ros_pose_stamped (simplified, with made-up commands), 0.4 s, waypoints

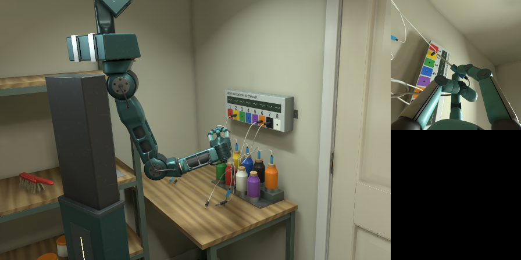R 506 -128 360, 72 60 35, -38 -8 92, 19, tips 0 29 106, 10 6 152, -11 6 152. Base. Camera -727 -948 755, 77 59 -25, 60 -80 -5
pose: {position: {x: 0.5063, y: -0.1276, z: 0.3602}, orientation: {x: 0.195, y: 0.533, z: 0.710, w: 0.416}}
gripper: {position: 0.0190}
thumb: {thumb_x: 0.0000, thumb_y: 0.0292, thumb_z: 0.1059}
index: {index_x: 0.0102, index_y: 0.0059, index_z: 0.1518}
middle: {middle_x: -0.0107, middle_y: 0.0062, middle_z: 0.1517}
base: {forward: 0.0000, left: 0.0000, turn_left: 0.000}

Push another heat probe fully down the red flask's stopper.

pose: {position: {x: 0.5075, y: -0.1392, z: 0.3662}, orientation: {x: -0.012, y: 0.632, z: 0.636, w: 0.442}}
gripper: {position: 0.0151}
thumb: {thumb_x: 0.0000, thumb_y: 0.0292, thumb_z: 0.1068}
index: {index_x: -0.0084, index_y: -0.0047, index_z: 0.1399}
middle: {middle_x: 0.0076, middle_y: -0.0049, middle_z: 0.1397}
base: {forward: 0.0003, left: 0.0000, turn_left: 0.000}
